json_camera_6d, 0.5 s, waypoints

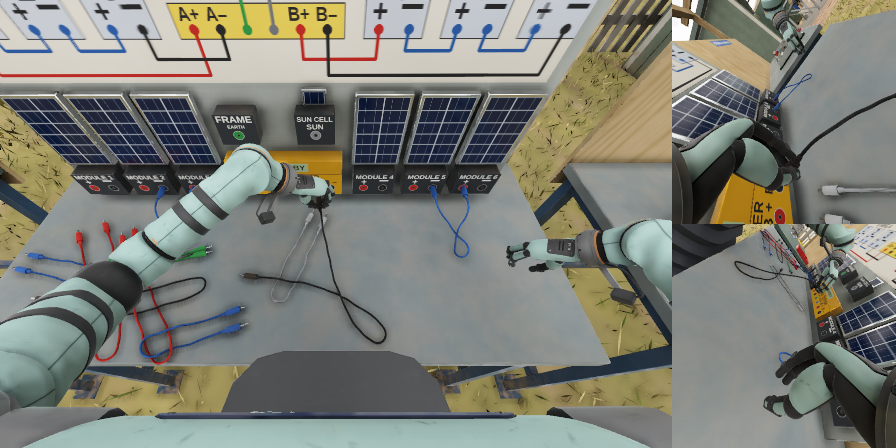R 408 89 600, 6 46 88, -91 -35 25, 26, tips 13 20 105, 18 59 105, 4 59 105. L -37 -46 648, 11 38 92, -96 28 0, 8, tips 11 -27 104, 18 -47 105, 4 -49 105. Base. Head 0 54. Camera 632, 0 -57 -82
{"right": {"position": [0.408, 0.089, 0.600], "rotation": [-0.419, 0.817, -0.396, -0.906, -0.346, 0.246], "gripper": 0.026, "thumb": [0.013, 0.020, 0.105], "index": [0.018, 0.059, 0.105], "middle": [0.004, 0.059, 0.105]}, "left": {"position": [-0.037, -0.046, 0.648], "rotation": [0.251, 0.884, -0.395, -0.961, 0.275, 0.004], "gripper": 0.008, "thumb": [0.011, -0.027, 0.104], "index": [0.018, -0.047, 0.105], "middle": [0.004, -0.049, 0.105]}, "base": [0.000, 0.000, 0.000], "head": [-0.001, 0.944]}

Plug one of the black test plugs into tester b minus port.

{"right": {"position": [0.408, 0.089, 0.600], "rotation": [-0.419, 0.817, -0.396, -0.906, -0.346, 0.245], "gripper": 0.026, "thumb": [0.013, 0.020, 0.104], "index": [0.018, 0.059, 0.105], "middle": [0.005, 0.059, 0.105]}, "left": {"position": [-0.016, -0.060, 0.713], "rotation": [0.049, 0.912, -0.407, -0.978, 0.126, 0.166], "gripper": 0.000, "thumb": [0.014, -0.047, 0.097], "index": [0.017, -0.034, 0.100], "middle": [0.004, -0.043, 0.102]}, "base": [0.000, 0.000, 0.000], "head": [-0.002, 0.944]}
